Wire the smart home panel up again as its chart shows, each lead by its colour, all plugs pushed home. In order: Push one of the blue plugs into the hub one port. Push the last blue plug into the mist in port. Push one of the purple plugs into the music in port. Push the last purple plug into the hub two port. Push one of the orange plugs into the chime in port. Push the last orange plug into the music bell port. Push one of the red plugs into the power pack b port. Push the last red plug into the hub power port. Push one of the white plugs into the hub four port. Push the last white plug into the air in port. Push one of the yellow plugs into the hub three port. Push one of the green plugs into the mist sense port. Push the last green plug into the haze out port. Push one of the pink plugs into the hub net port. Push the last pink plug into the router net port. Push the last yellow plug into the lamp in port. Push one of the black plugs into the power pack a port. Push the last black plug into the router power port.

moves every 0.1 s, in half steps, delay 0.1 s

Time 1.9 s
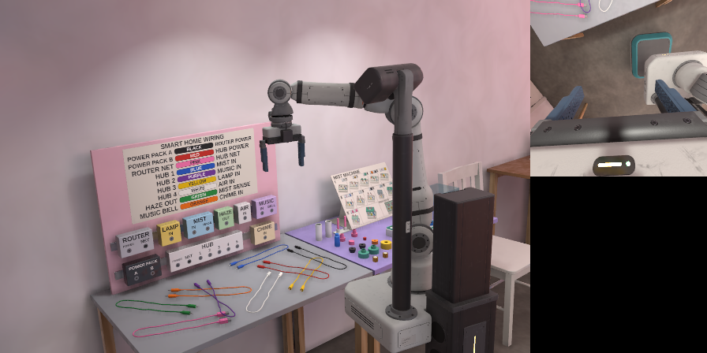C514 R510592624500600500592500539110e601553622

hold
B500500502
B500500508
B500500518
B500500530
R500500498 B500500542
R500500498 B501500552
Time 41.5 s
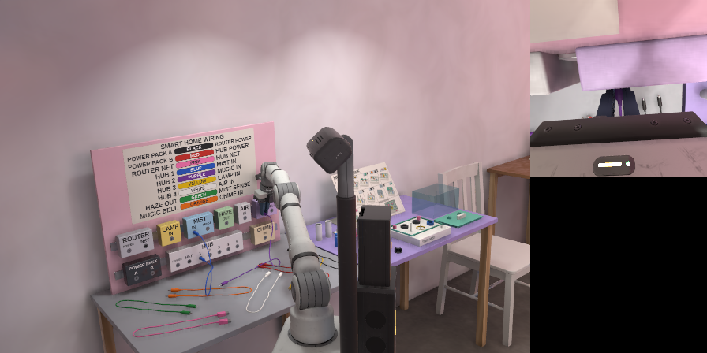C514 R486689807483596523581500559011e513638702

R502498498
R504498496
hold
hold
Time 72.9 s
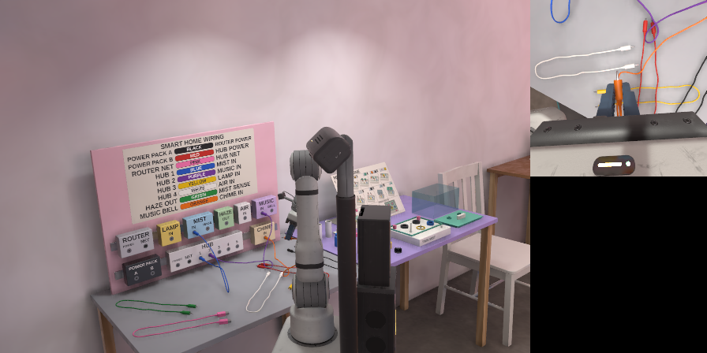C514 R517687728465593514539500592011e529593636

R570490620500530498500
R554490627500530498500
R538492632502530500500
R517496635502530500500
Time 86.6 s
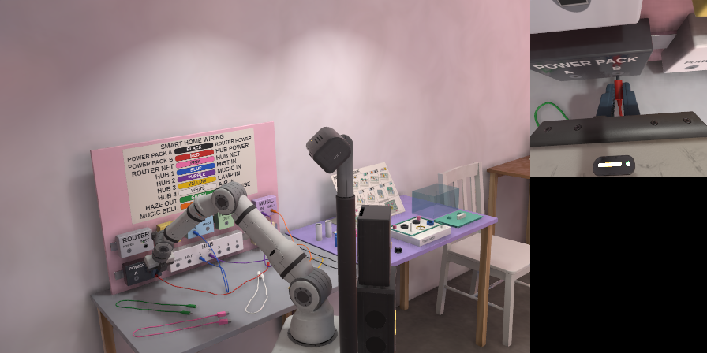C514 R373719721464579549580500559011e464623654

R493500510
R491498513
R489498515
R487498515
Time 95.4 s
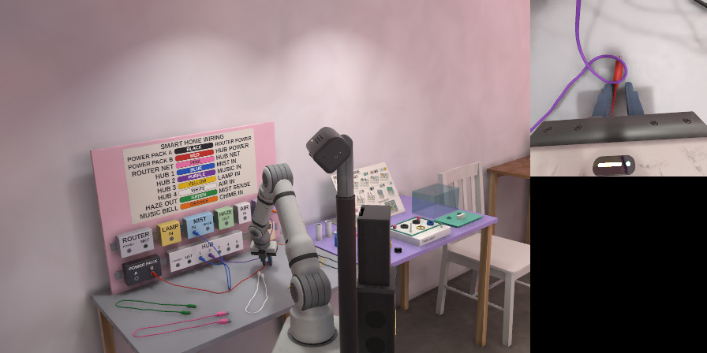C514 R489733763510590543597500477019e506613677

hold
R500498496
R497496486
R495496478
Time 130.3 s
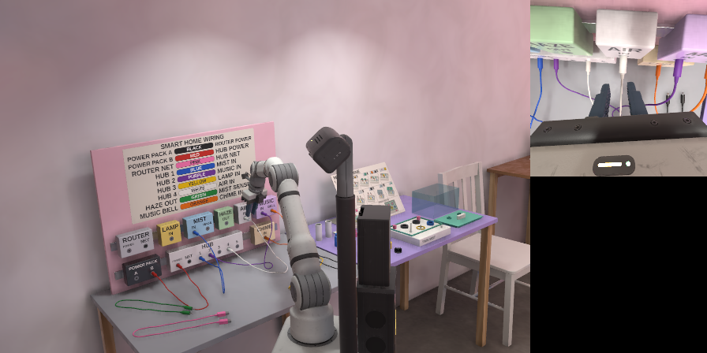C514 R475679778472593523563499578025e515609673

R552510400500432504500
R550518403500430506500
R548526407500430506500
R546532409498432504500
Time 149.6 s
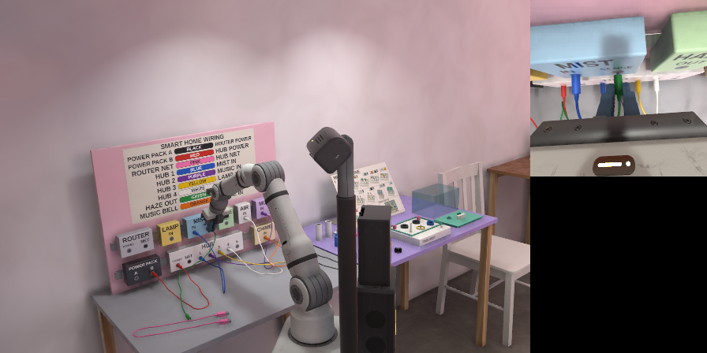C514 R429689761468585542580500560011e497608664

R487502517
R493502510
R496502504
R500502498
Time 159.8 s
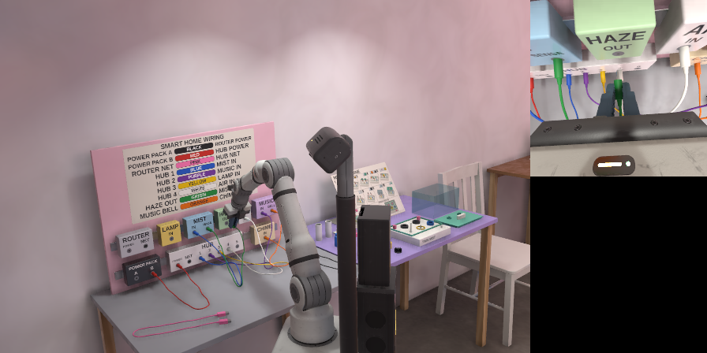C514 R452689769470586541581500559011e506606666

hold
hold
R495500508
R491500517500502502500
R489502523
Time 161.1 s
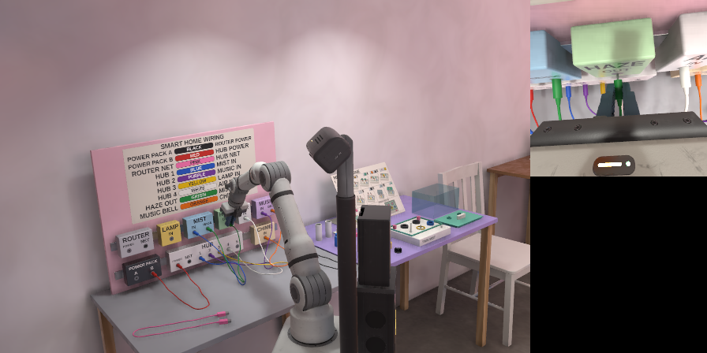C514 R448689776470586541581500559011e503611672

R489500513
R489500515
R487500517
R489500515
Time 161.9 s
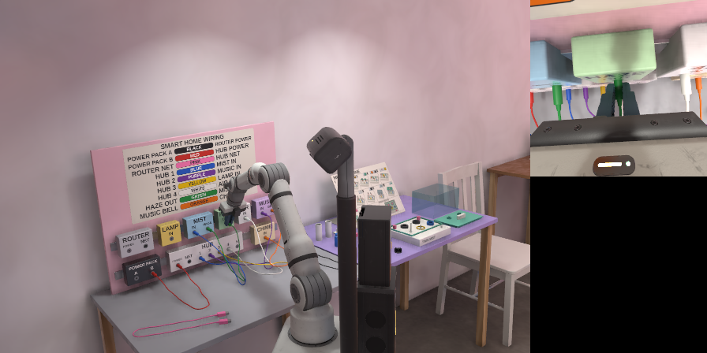C514 R447689777471586541581500559011e502611673

hold
hold
R502500498500500500515
hold
hold
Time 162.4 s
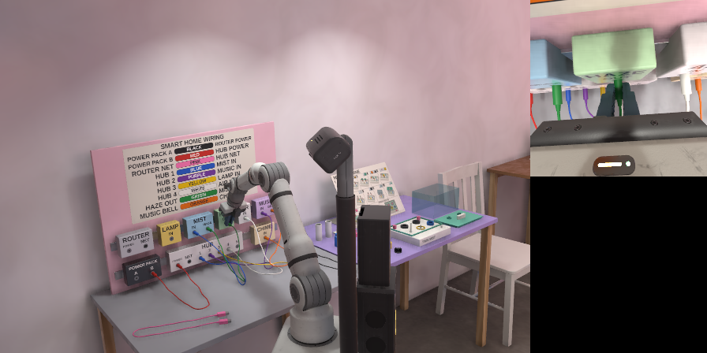C514 R447689777470586542581500559011e502611673

hold
hold
hold
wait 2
R505480486500502500500
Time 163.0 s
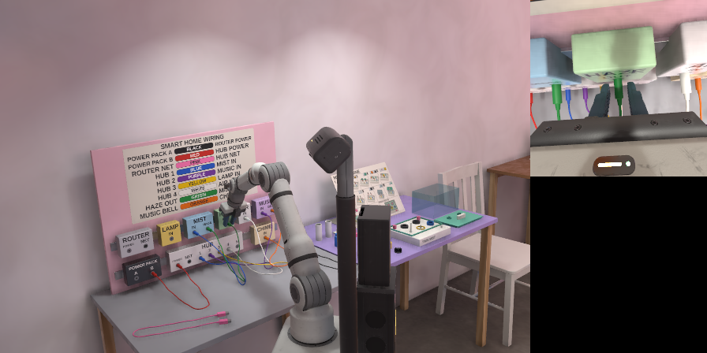C514 R447689777470586542581500559026e502611672

R512462465500506500503
R515452429500522500500
R516460405500536500500
R511472393500542500500
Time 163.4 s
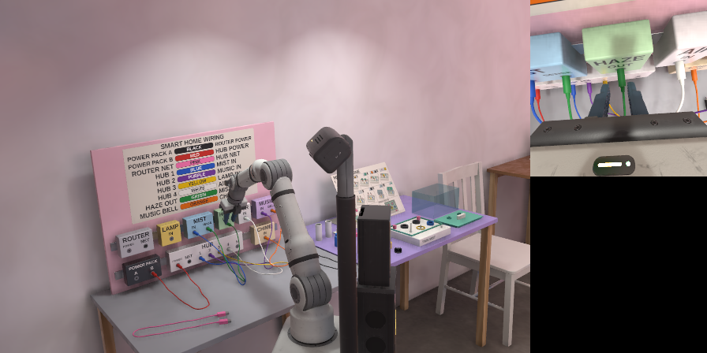C514 R449682767474586545587500550029e506603659

R509486397500544500500
R506500401500544500500
R502506402500546498500
R499512398500548498500
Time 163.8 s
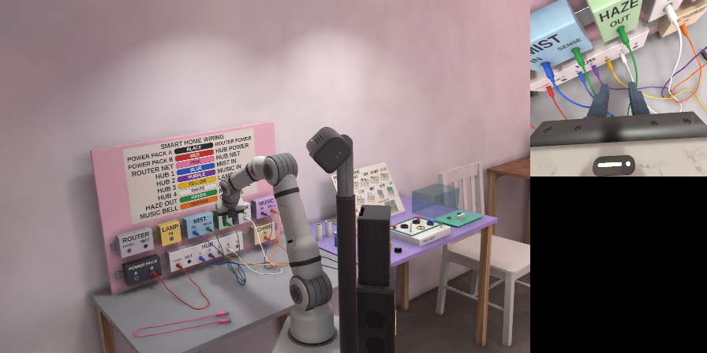C514 R451680746489585551598500521029e508597644

R499518396500552500500
R499524388498556500500
R498530382498562500500
R496538378500564500500
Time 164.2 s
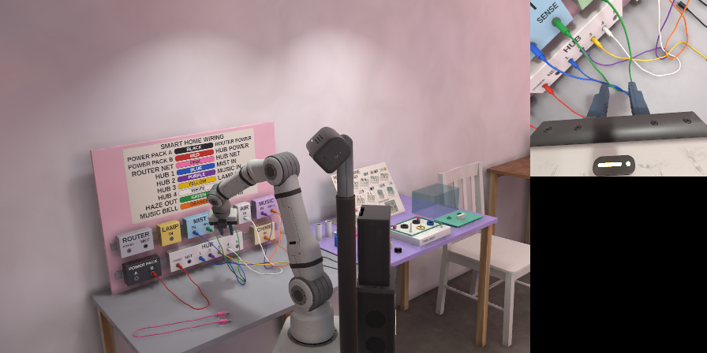C514 R450683723509585551599500483029e508595636

R496542376500566500500
R496548376500566500500
R496554376498566498500
R496560378498566498500
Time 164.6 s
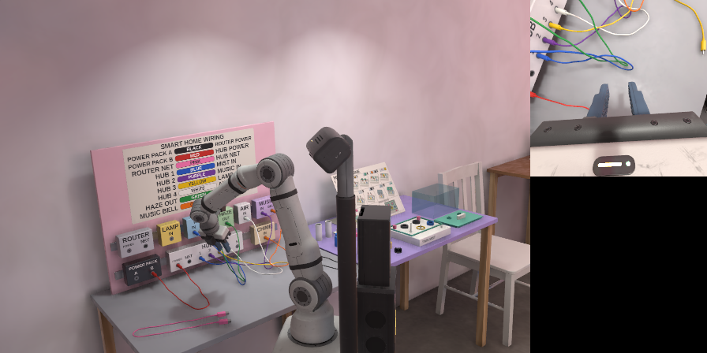C514 R449692698531585543580501441029e500597633

R494564380498564500500
R495572384498560500500
R495578388498556500500
R496586400498550500500
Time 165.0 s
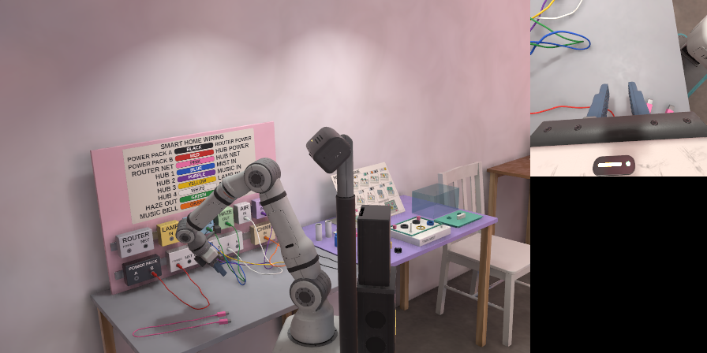C514 R448706674546585526548501412029e489601633

R495588416498542500500
R497574446498526500500
R498554472498512500500
R499528490
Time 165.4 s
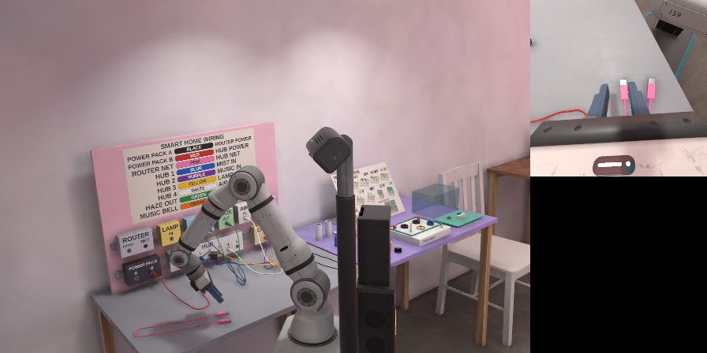C514 R447722659552584514525501403029e478606633

hold
hold
R500500500
R500502500
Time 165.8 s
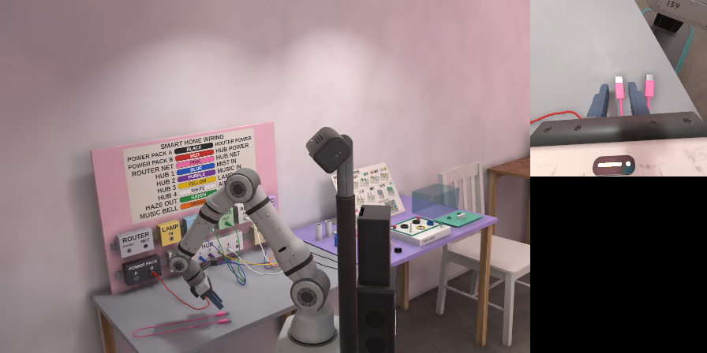C514 R447724658552585513524501403029e478606634

R498510498500500494500
R496520498501500488500
R494528498503500486500
R498530500503500490500
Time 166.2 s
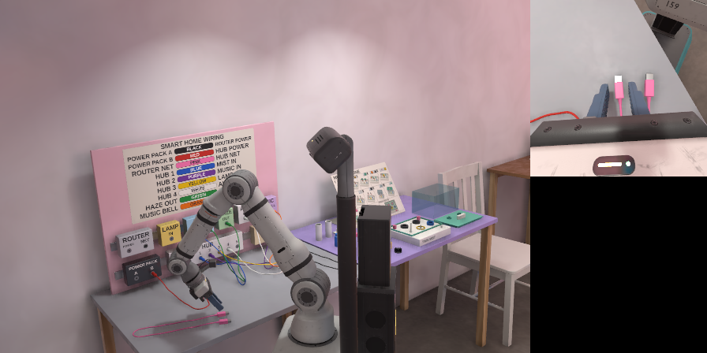C514 R447727658556582514524500403029e472610634

R500526500
R500520500
R500512500
R500508500
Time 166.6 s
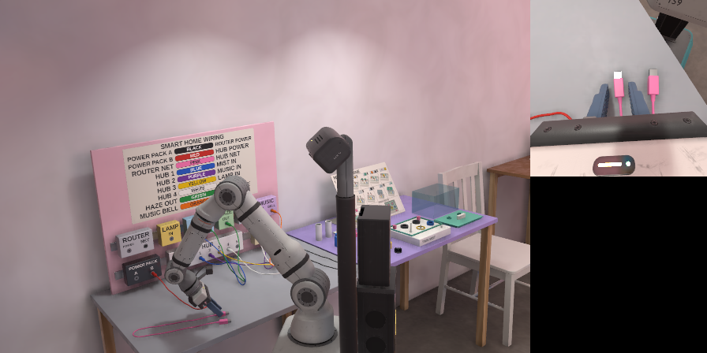C514 R447732658559580515524500403029e468613635

hold
hold
R500500500500500500471
hold
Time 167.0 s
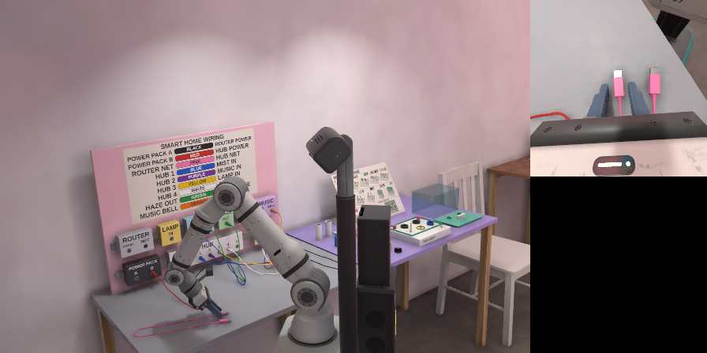C514 R446733658559580515524500403029e467613635

hold
hold
hold
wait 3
R500474500
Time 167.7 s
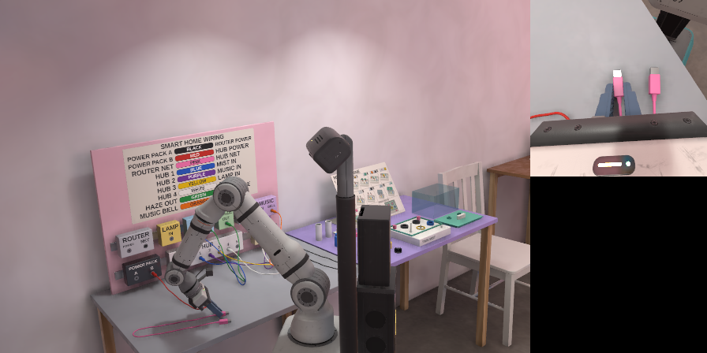C514 R446733658559580515524500403014e467613635

R500446502500498500500
R499410508500486502500
R497388514500472500500
R494376524500460500500
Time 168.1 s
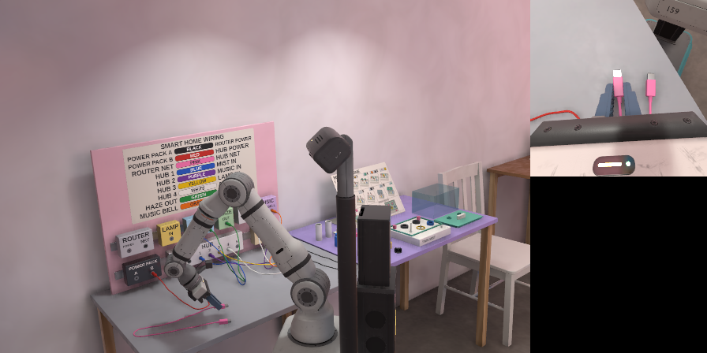C514 R446720660557580518530500405014e478605632

R490378537498450500500
R485388553498442502500
R480400565500436502500
R477422576500434502500
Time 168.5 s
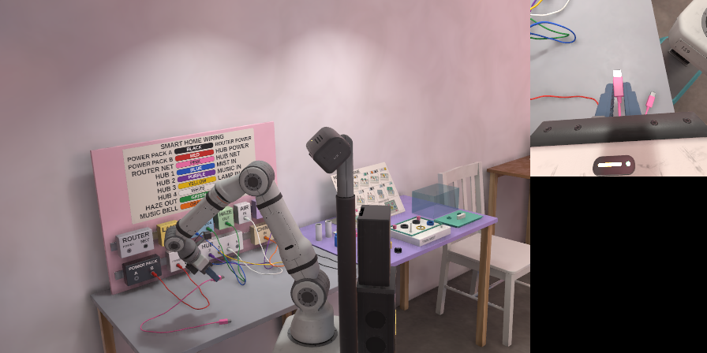C514 R444696668545581537563500422014e495598627

R473444582498434500500
R471466586498434500500
R470484590498434502500
R468502592498432502500
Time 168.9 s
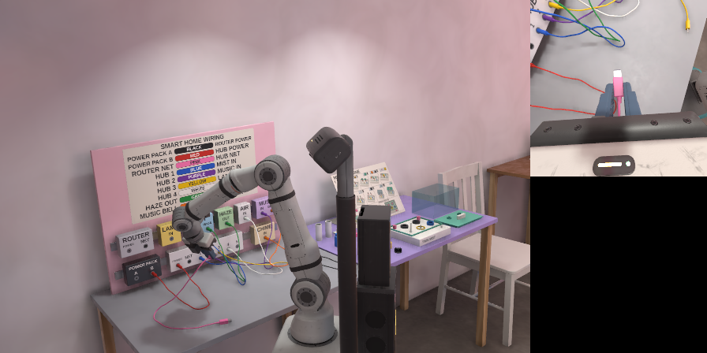C514 R438685685523582552592499460014e504595628

R464518594498432502500
R458534597498432502500
R456546599498434502500
R452560597498436502500
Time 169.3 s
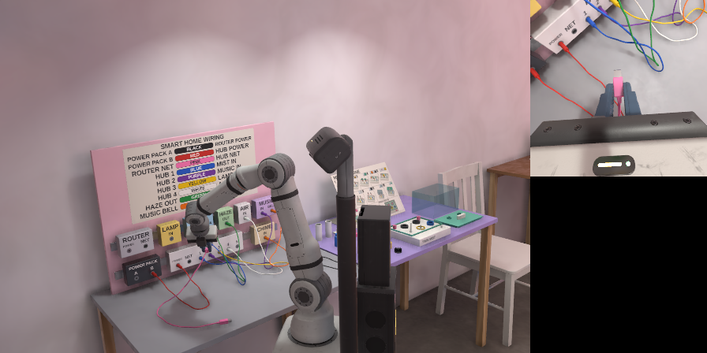C514 R431689705496583555600500507014e503596634

R450570595496440500500
R450578591498448500500
R450582589498456502500
R451584581498466502500
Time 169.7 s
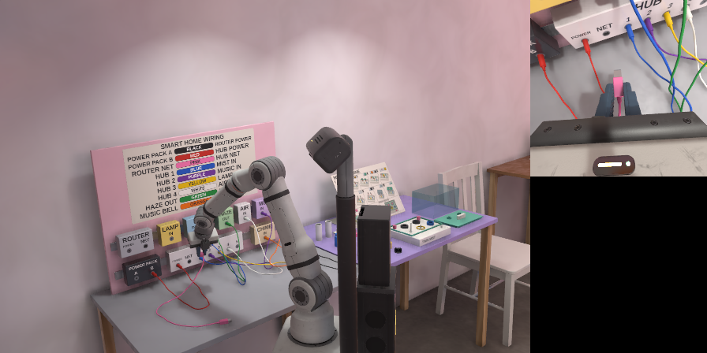C514 R421704725476584548589499546014e493603649

R453580573500474500500
R463564554500486500500
R476544534
R489522515
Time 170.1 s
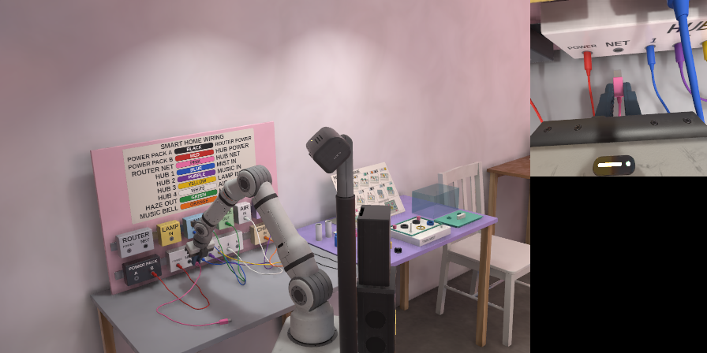C514 R412718738469585543580500560014e484613662

R496508504
hold
R500502500
hold
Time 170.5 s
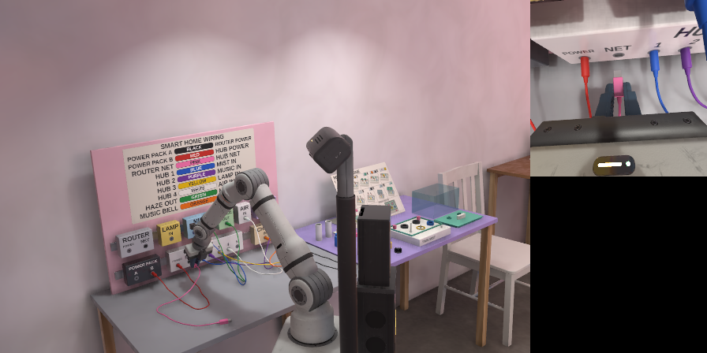C514 R411720739468585543581500559014e483613663

R498500506504500504500
R497500514508500507500
R493500518511500509500
R489500521510500507500
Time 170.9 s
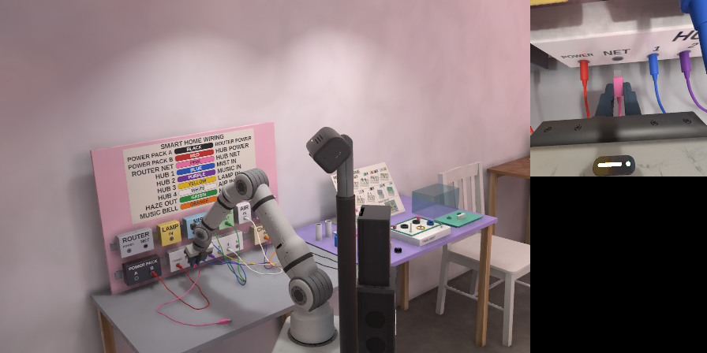C514 R411720742465581547581500559014e483614663

R487500517
R491500515502500502500
R493498510
R493498510
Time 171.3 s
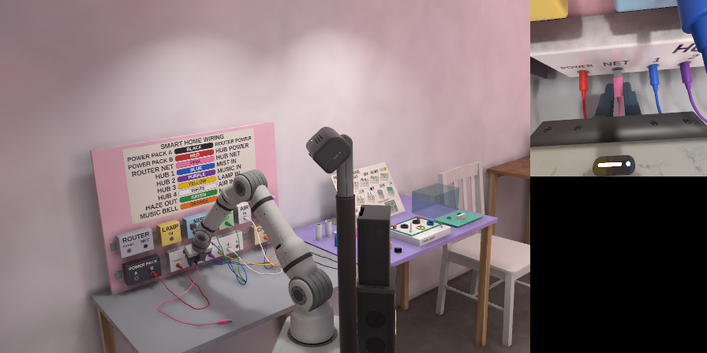C514 R409720745464579549581500559014e482615665

R493500508
R491502511
R491502513
R491502513
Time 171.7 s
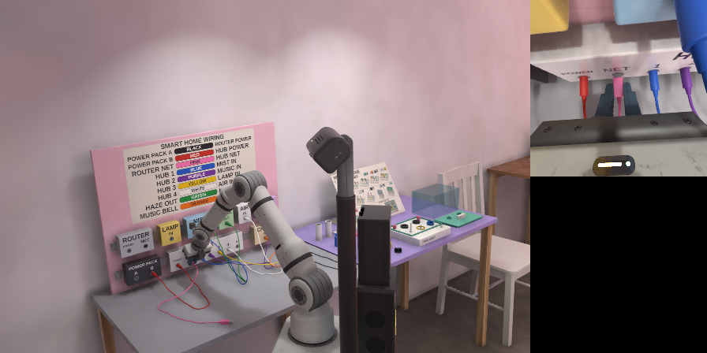C514 R408720746464579549581500559014e481616666

R489502515
R487502519
R489502517
hold
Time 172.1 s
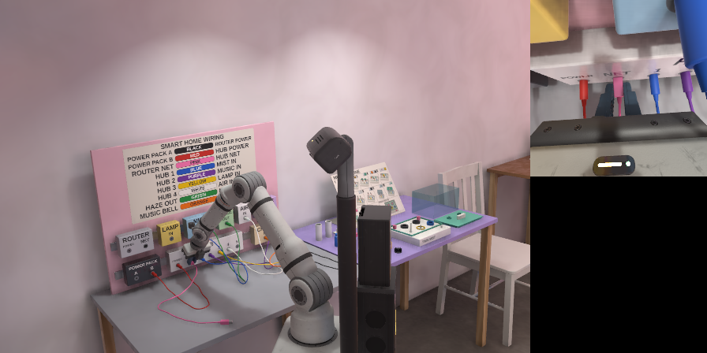C514 R407720747464580549580500559014e480617667

R493502510
R496502504
R500502500
hold
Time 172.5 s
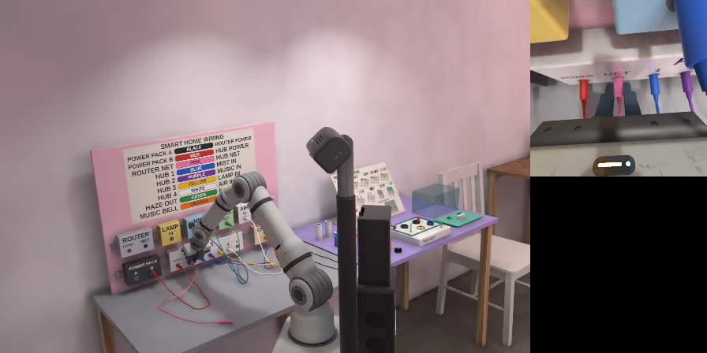C514 R407720747464579549580500559014e481617666

hold
R500502500500500500512
hold
hold
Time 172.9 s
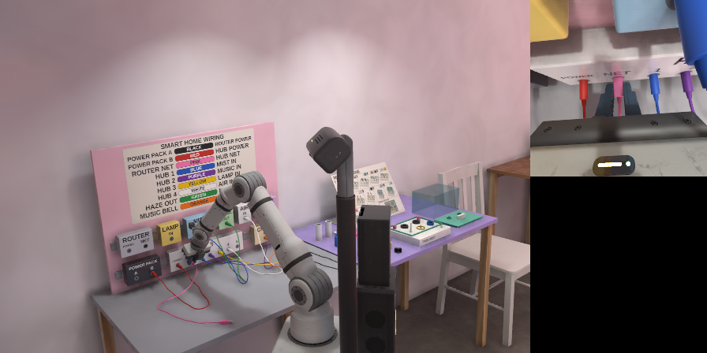C514 R407720747464579549581500559020e480617666

hold
hold
hold
R509480487500500500503
R520458473500502500500
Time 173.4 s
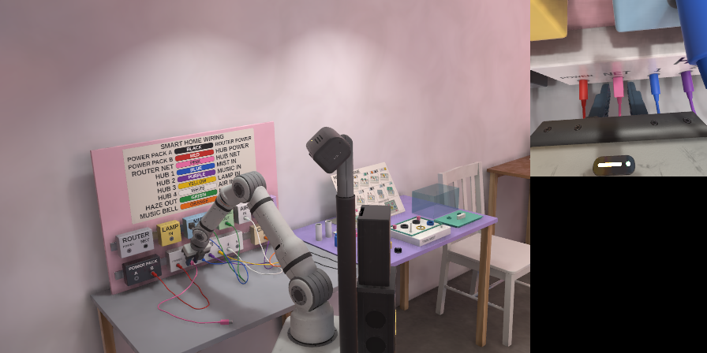C514 R407719747464579549581500559029e481616665

R533430452500510500500
R542418435498518498500
R549412425496528498500
R551414419496534498500
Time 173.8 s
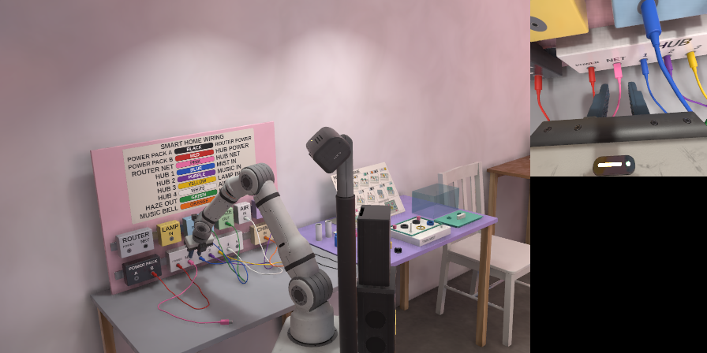C514 R415703734470580552587500549029e491605652

R551420415496540496500
R552424410494544496500
R552428406492550497500
R554434402492554499500
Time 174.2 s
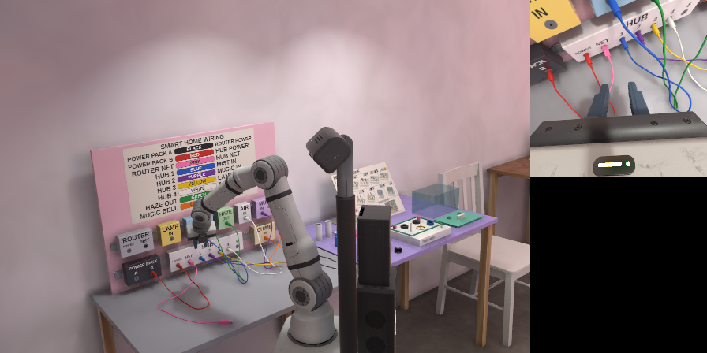C514 R426687716488582556598501520029e502597636

R551440397492558499500
R553446392492562499500
R551456391492564499500
R549466391490566501500
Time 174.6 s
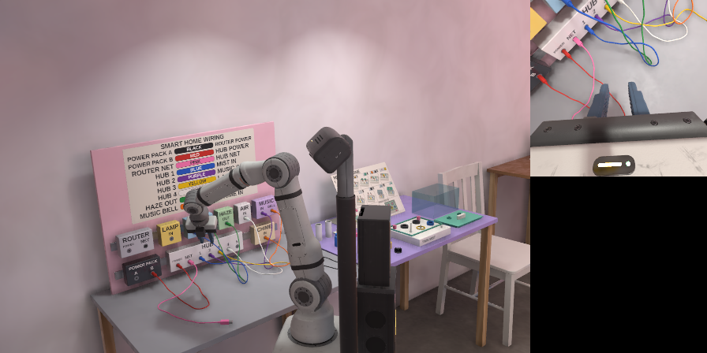C514 R437676694511585552598501478029e510594627

R545480391490566503500
R543492393492566503500
R539510395492566503500
R534524400492566505500
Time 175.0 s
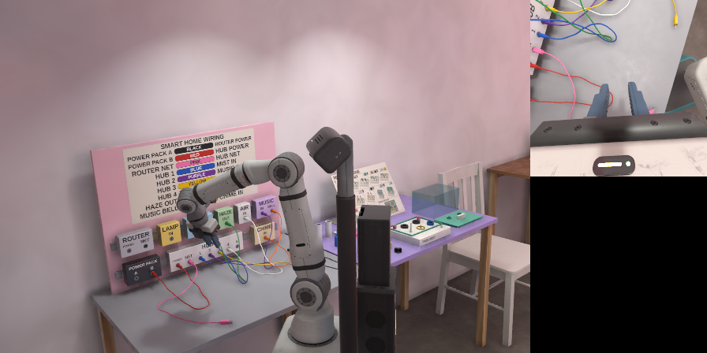C514 R446674672530588537577501436029e513593624

R530546406492568505500
R524564410492566506500
R517588421494564506500
R514604433494562506500
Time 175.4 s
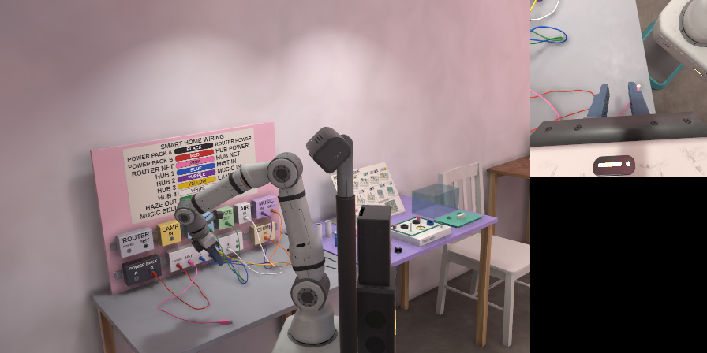C514 R451686653538591518541501409029e510594623

R509618449496556506500
R504622466496548506500
R500620476498536506500
R499612486498524504500
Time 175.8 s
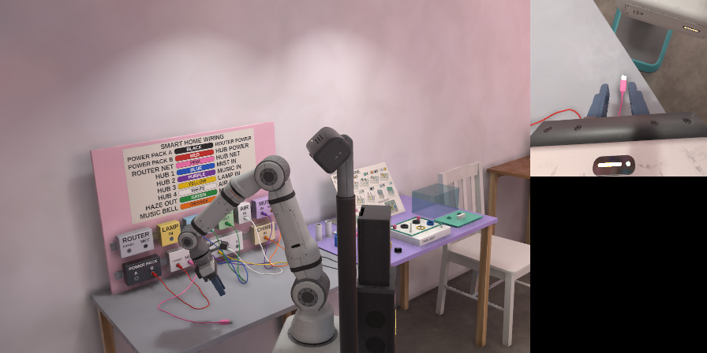C514 R452711645538592503507500400029e498597627

R499586492500512502500
R500558498
R502528500
hold
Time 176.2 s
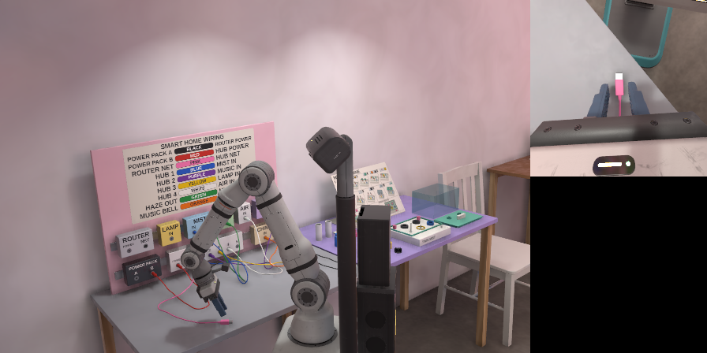C514 R452725644538592501501500400029e488600629

hold
hold
R498510500500500496500
R498520500499500490500
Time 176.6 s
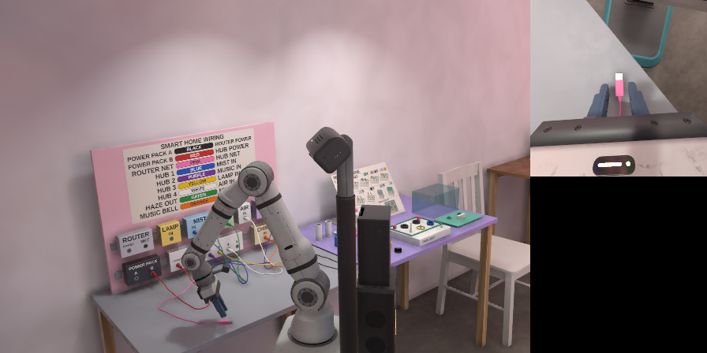C514 R452726644538592501501500400029e488601629

R496528500499500490500
R498528500499500492500
R500526500
R500520500
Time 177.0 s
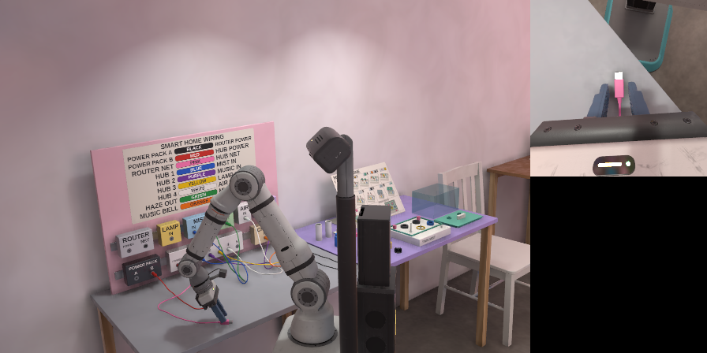C514 R451731644544590500501500400029e480605631

R500512500
R500508500
hold
hold
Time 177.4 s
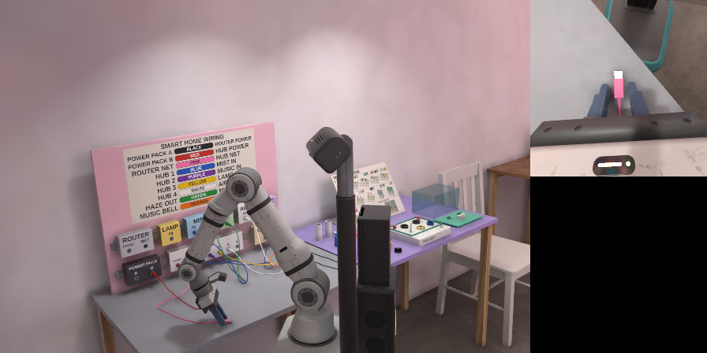C514 R451734644544590500501500400029e478605631

R502498500500500500471
hold
R500500500
hold
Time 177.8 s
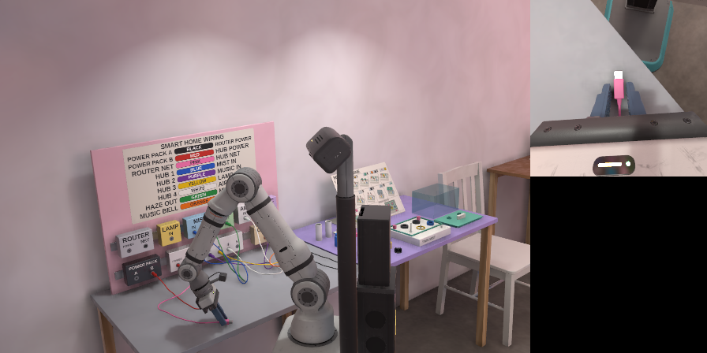C514 R451733644544590500501500400015e479605631

hold
hold
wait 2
R498476500500498500500
R492448505500492500500
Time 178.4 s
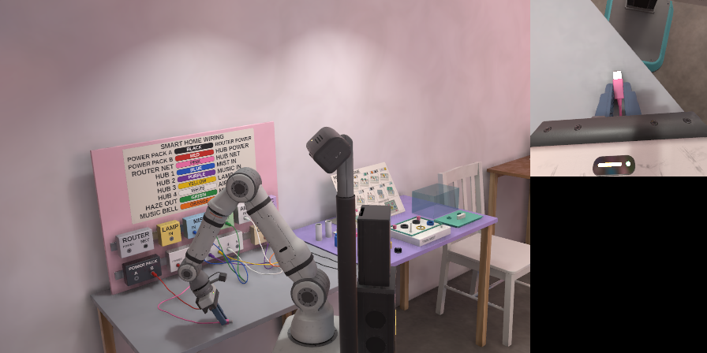C514 R451732644544590500502500400014e480605631

R479418515500474502500
R462402527500456500500
R448400535500442500500
R440410540502436498500
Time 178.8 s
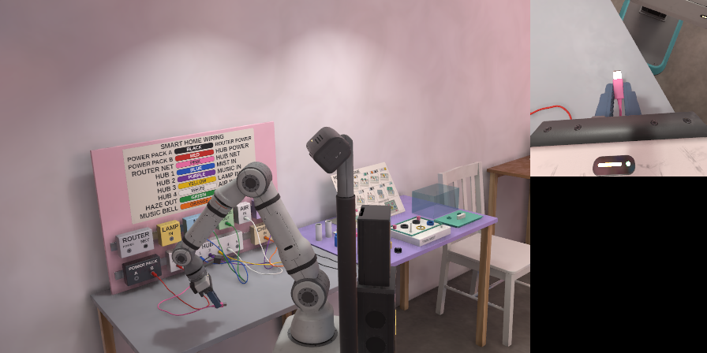C514 R444713649541590512529500404014e489600627

R437424544502436500500
R433436546500436500500
R431444549500434500500
R431450551502434500500
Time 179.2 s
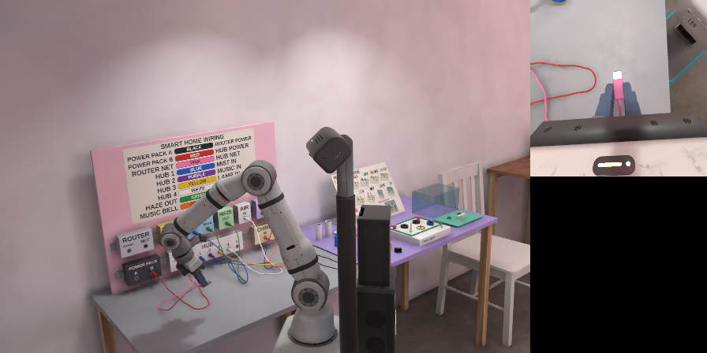C514 R431699659531590530569500428014e491599626

R431458551502434500500
R429462553500434500500
R427468557500436500500
R428470559500436502500
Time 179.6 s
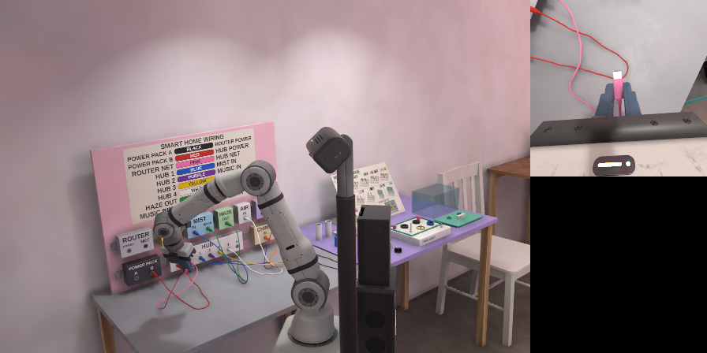C514 R416691670515590541594499467014e490599628

R426476563500434502500
R422480565500434502500
R418486571500436502500
R415490578500436502500
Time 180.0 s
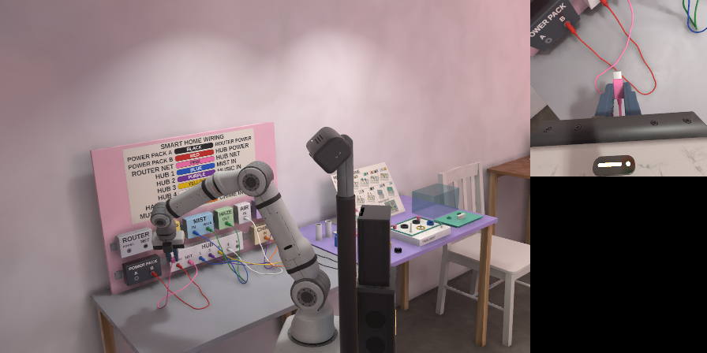C514 R400686684494590543599500513014e487601632

R413498584500438502500
R412504590502442502500
R416510592502454502500
R425514587500466502500
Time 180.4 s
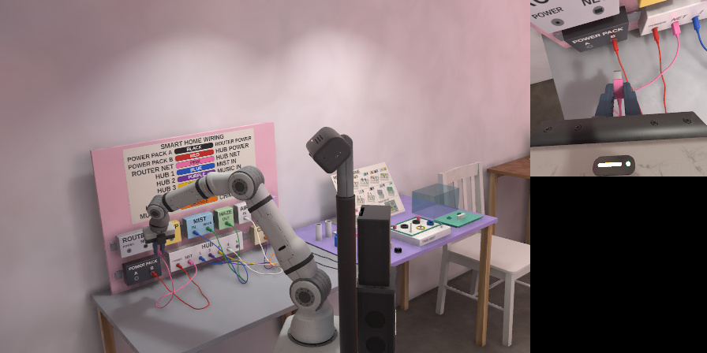C514 R382686702477590538586500552014e477609642

R444514568500482500500
R465510544
R483504521500500502500
hold
